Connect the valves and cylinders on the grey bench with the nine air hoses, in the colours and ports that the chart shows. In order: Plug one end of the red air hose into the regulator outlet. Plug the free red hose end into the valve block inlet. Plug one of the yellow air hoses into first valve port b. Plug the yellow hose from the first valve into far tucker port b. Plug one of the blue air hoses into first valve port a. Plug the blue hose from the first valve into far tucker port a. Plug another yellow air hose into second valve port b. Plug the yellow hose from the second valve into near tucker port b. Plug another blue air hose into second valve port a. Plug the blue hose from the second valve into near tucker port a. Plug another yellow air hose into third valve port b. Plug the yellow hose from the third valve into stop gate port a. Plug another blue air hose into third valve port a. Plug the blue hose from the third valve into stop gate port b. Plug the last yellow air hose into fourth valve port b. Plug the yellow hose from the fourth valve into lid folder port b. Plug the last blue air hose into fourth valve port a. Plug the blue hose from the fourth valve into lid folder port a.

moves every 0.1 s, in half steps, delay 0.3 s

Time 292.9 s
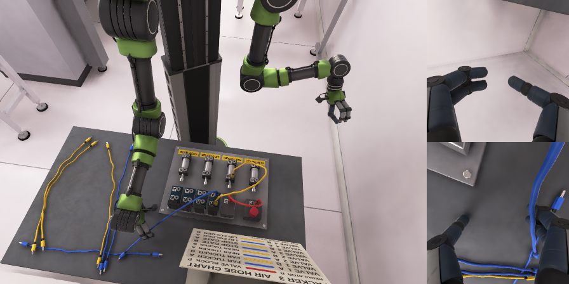C559 R438761306519598489533483407098t500440646i512555647m488555647e446684379 L640707400519547414502588548031t500524629i512476630m488476630e546686444

R499444504489450503500t500505501
R499448502491456501500t500505500
R499464502496470501500
R499480502
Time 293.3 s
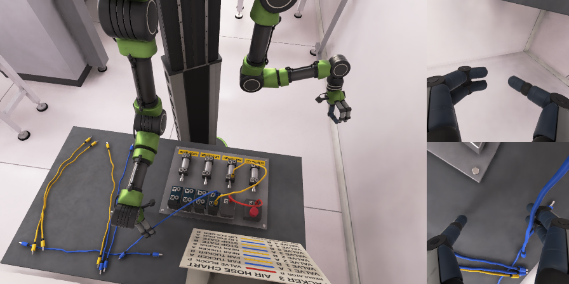C559 R438755307522597487554477419099t500439645i512555647m488556647e447685385 L640706400519547414502588548031t500524629i512476630m488476630e546686444

R499492502500494500500
hold
hold
hold
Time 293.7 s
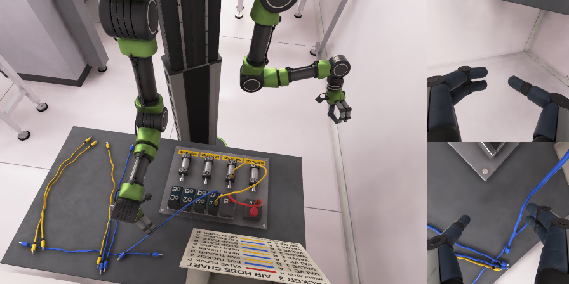C559 R438750307523597488567475430095t500443645i512555647m488556647e448685386 L640707400519547414502588548031t500524629i512476630m488476630e546686444

hold
hold
hold
hold
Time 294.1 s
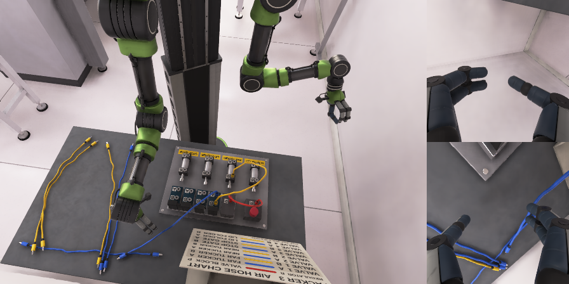C559 R438750307523597488567475430095t500443645i512555647m488556647e448685386 L640706400519547414502588548031t500524629i512476630m488476630e546686444

hold
hold
R499498497500502500500t500502500m500499500
R498496479501510496500t500506500i500491500m500491500
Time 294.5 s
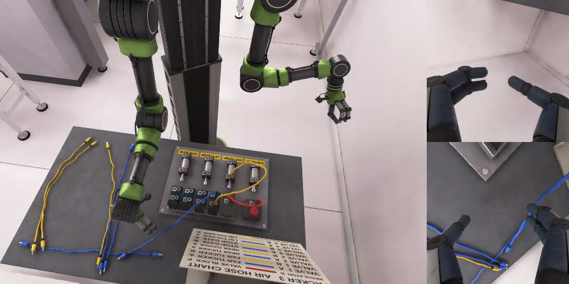C559 R438750307523597488567475430095t500443645i512555647m488556647e448685386 L640706400519547414502588548031t500524629i512476630m488476630e546686444

R499496456504522493500t500510501i500488500m500488500
R498500432507530490500t500513496i500488498m500488497
R498508420508534488500t500512493i500488491m500488491
R497516422510536488500t500513487i500488486m500487485
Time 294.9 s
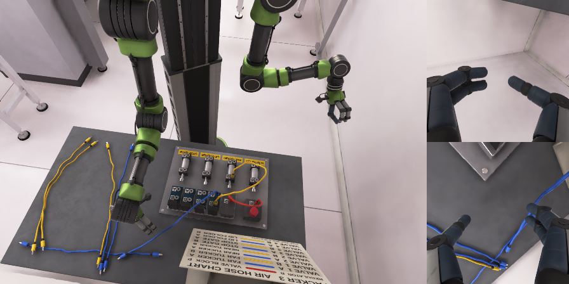C559 R438749305524596488565475428088t500446645i512552647m488552647e447685383 L640706400519547414502588548031t500524629i512476630m488476630e546686444

R497520434508536488500t500512487i500489486m500489487
R497516457507526492500t500512491i500490492m500490492
Rt500511495i500490496m500491497
Rt500501499i500500499m500500499
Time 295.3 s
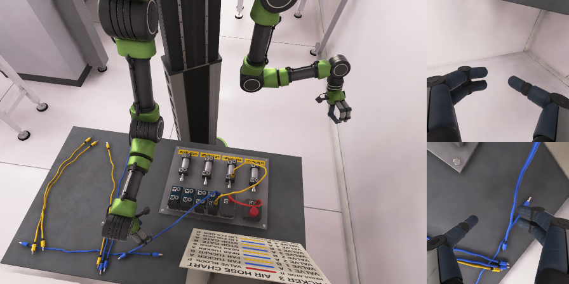C559 R438751293527595488549476416055t500462637i512535637m488534636e444680367 L640707399519547414502588548031t500524629i512476630m488476630e546686444

Rt500504499i500497499m500497499
R501498503i500498499
Rt500506498i500495499m500495499
Rt500501500i500499500m500499500
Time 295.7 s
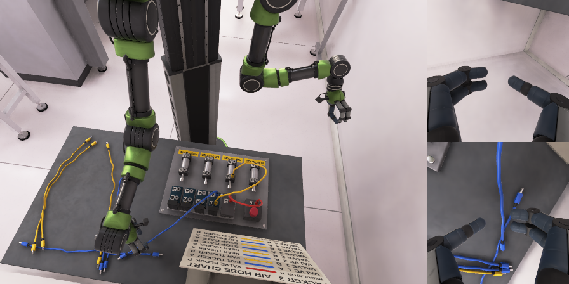C559 R438753289529595488540476412038t500472630i512527631m488527631e443679363 L640706400519547414502588548031t500524629i512476630m488476630e546686444

Rt500503499i500498500m500498500
Rt500499501
hold
R499498504
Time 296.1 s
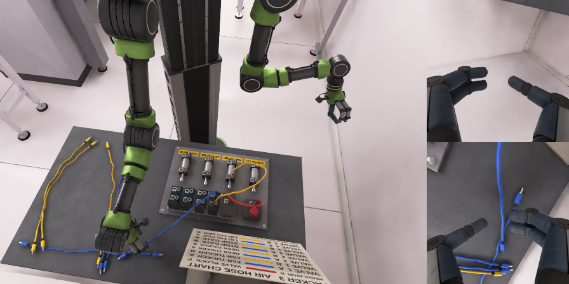C559 R438753289529595488541476412030t500476629i512524630m488524630e443679363 L640706400519547414502588548031t500524629i512476630m488476630e546686444

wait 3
R505510497
R511522493
R516532488
R517536486
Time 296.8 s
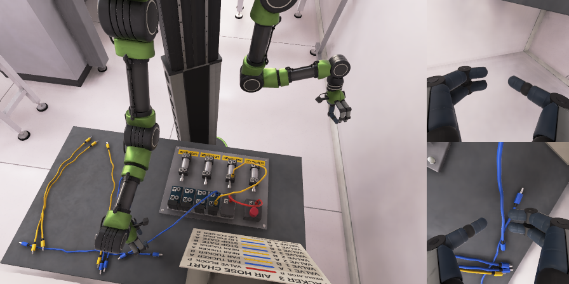C559 R438753289529595488541476412031t500475630i512523630m488523630e443679364 L640706400519547414502588548031t500524629i512476630m488476630e546686444

R517536486
R514532488
R510522495
R505510497
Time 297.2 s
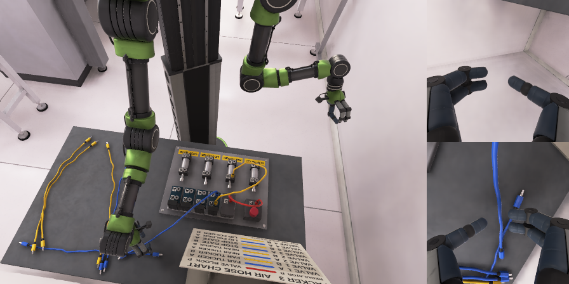C559 R441759286529595488541476412031t500475630i512523630m488523630e443677360 L640706400519547414502588548031t500524629i512476630m488476630e546686444

hold
Rt500504500i500496501m500496501
Rt500505500
Rt500505500i500495500m500495500
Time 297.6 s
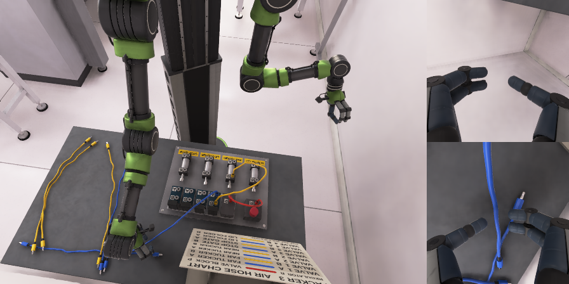C559 R442762285529595488541476412031t500475630i512523630m488523630e444676358 L640706400519547414502588548031t500524629i512476630m488476630e546686444

Rt500505500i500495500m500495500
Rt500505500i500495500m500495500
Rt500505500i500495500m500495500
Rt500505500i500495500m500495500
Rt500505500i500495500m500495500
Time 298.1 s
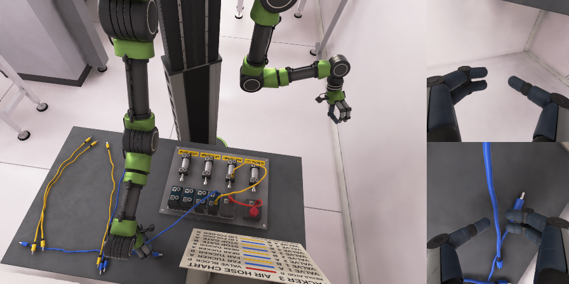C559 R442762285529595488541476412019t500481630i512518631m488518631e444676358 L640706400519547414502588548031t500524629i512476630m488476630e546686444

Rt500505500i500495500m500495500
Rt500505500i500495500m500495500
Rt500505500i500495500m500495500
Rt500505500i500495500m500494500
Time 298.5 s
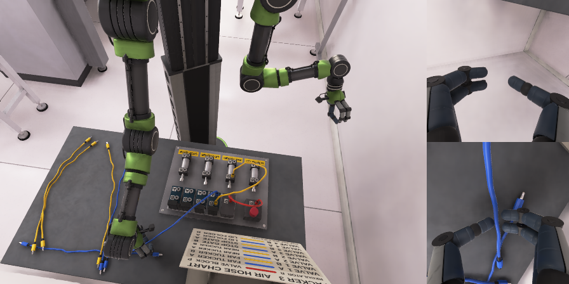C559 R442762285529595488541476412008t500487630i512512631m488512631e444676358 L640706400519547414502588548031t500524629i512476630m488476630e546686444

Rt500501499i500494499m500494499
Ri500493499m500498499
Rt500503498i500498498m500497498
Rt500507496i500497497m500496497
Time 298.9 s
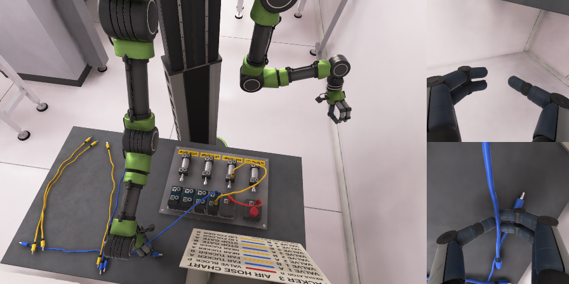C559 R442762285529595488541476412002t500490631i512509632m488509632e444676358 L640706400519547414502588548031t500524629i512476630m488476630e546686444

Rt500510494i500495496m500493496
Rt500511493i500493495m500492495
hold
Ri500493496
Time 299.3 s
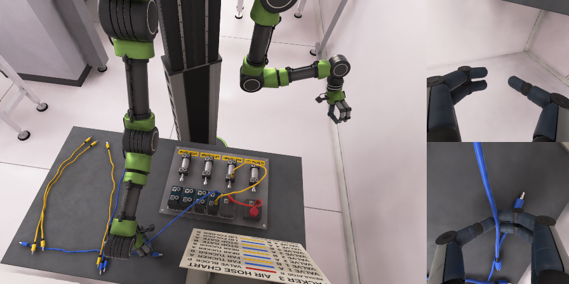C559 R442762285529595488541476412001t500490630i512508631m488508631e444676358 L640706400519547414502588548031t500524629i512476630m488476630e546686444

R499496502
R499480502495502503500
R500462506492502504500
R499450516489504507500
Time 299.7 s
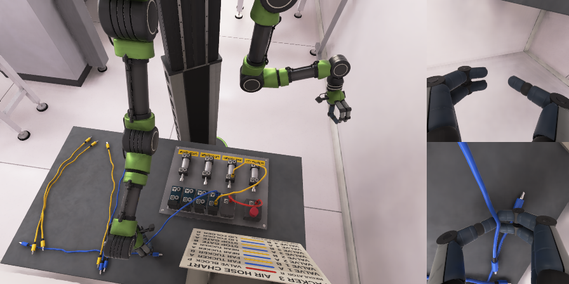C559 R442762285529595488541476412000t500491629i512507630m488508631e444676358 L640706400519547414502588548031t500524629i512476630m488476630e546686444

R495448528489506507500
R491462543494510506500
R486476552499512504500
R483490560501510503500t500509495
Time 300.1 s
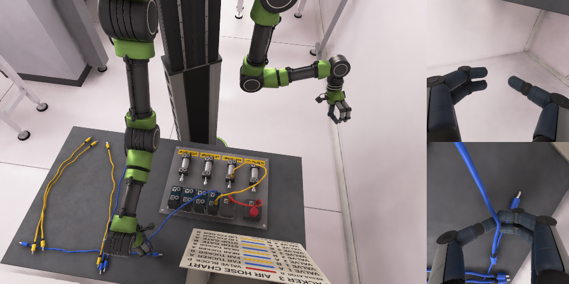C559 R442756286526595484540474412000t500491629i512507630m488508631e445679365 L640706399519547414502588548031t500524629i512476630m488476630e546686444

R483498562
R484506564502498501500
R487512563504492501500
R491524556510490501500
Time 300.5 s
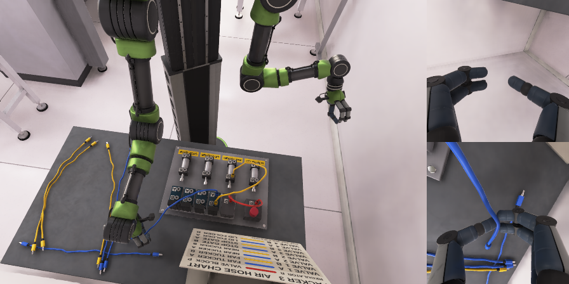C559 R440752294523595481536473410000t500491629i512507630m488508631e446683375 L640706400519547414502588548031t500524629i512476630m488476630e546686444

R493534544515492500500
R496546526521500500500
R499550510523508499500
R499540502519512500500t500505497i500496498m500496498
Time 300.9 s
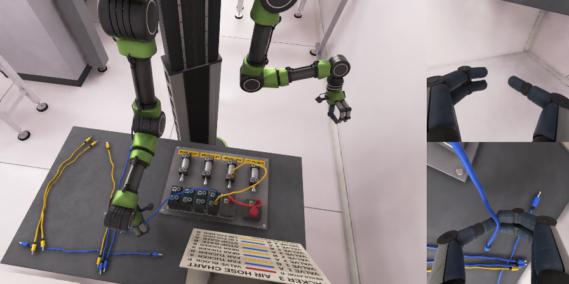C559 R438755304523596484539476411000t500492629i512507630m488508631e446684381 L640706400519547414502588548031t500524629i512476630m488476630e546686444

R500524500511512499500t500500499i500501499m500500499
R499512502506510500500t500492500i500509500m500508500
R499506502502510501500t500496500i500505500m500504500
R499506504502510501500t500489501i500511501m500511501
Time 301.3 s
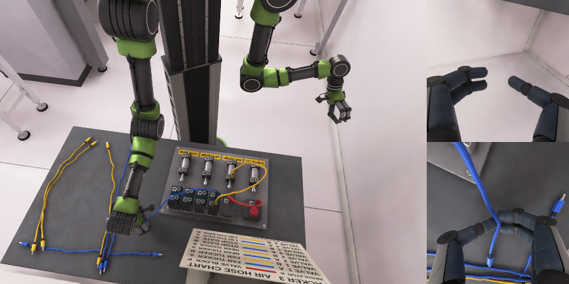C559 R438762306523597495536487408000t500491629i512507630m488508631e445683374 L640707399519547414502587548031t500524629i512476630m488476630e546686444

R499506502502508501500t500493500i500507500m500507500
Rt500495500i500505500m500505500
hold
R499500502500502500500
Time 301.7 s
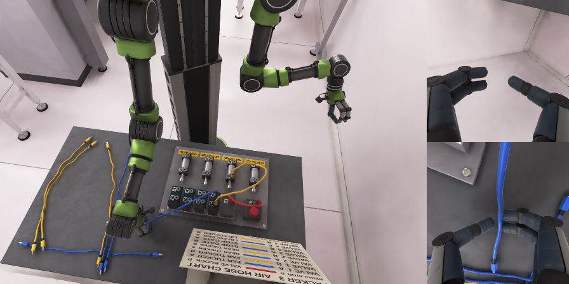C559 R438764306523597495530488405015t500483629i512515631m488515631e445682373 L640706400519547414502588548031t500524629i512476630m488476630e546686444

hold
hold
hold
hold
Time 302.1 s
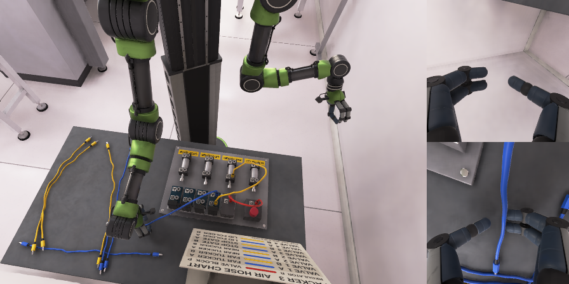C559 R438764306522597496529489405021t500480629i512518630m488518631e444682373 L640707399519547414502588548031t500524629i512476630m488476630e546686444

R485500500503504505500m500501500
R471500497505506512500t500499500i500501500
R459502496505510516500
R455502496504510520500
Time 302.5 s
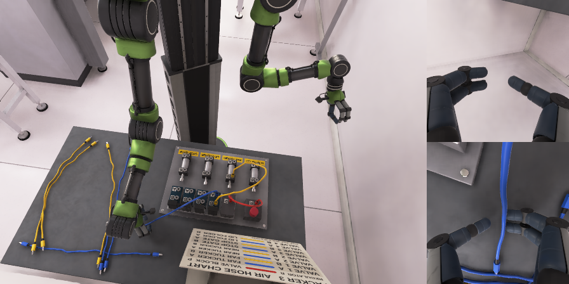C559 R438764306522597495528489405021t500480629i512518630m488518631e444682373 L640706400519547414502588548031t500524629i512476630m488476630e546686444

R455504496504510520500
R455502496506510521500t500499500i500501500m500501500
R455502496506510521500
R457502497504510520500
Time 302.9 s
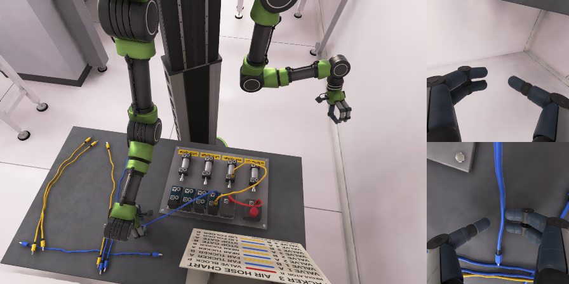C559 R431765305514599497524494403023t500480629i512519630m488519631e443681370 L640706400519547414502588548031t500524629i512476630m488476630e546686444

R469502499504508514500
hold
hold
hold
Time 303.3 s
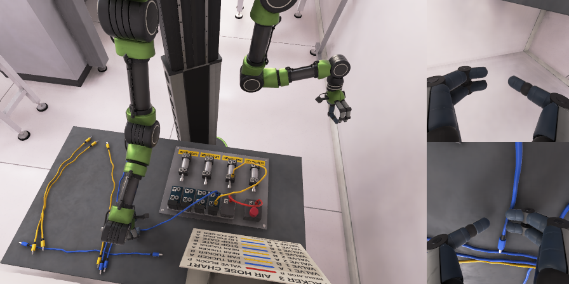C559 R424766305502600500519499402024t500479629i512520631m488520631e442680367 L640706400519547414502588548031t500524629i512476630m488476630e546686444

hold
hold
hold
R489498495497504501500t500497500i500503500m500503500
